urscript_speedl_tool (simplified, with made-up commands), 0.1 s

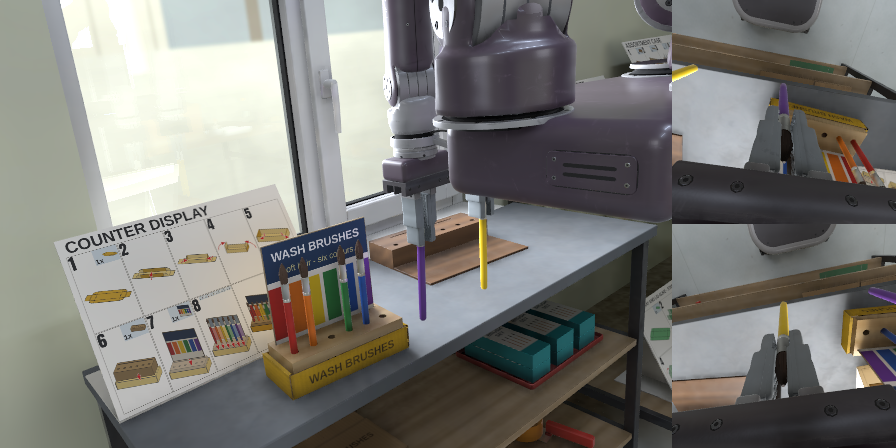R 214 273 907, -1 100 0, -79 0 -61, 13. L 100 275 814, 0 100 0, -79 0 -61, 13. Base. Camera 502, -3 29 96, 99 11 0

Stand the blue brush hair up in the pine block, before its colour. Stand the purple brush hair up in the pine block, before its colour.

right: speedl(in_tool([-0.063, 0.027, 0.014, 0.01, 0.00, 0.26]), a=5)
right: rq_move(231)
left: speedl(in_tool([-0.123, 0.019, -0.002, 0.00, 0.00, 0.17]), a=5)
left: rq_move(231)
set_base([0.000, 0.000, 0.00])
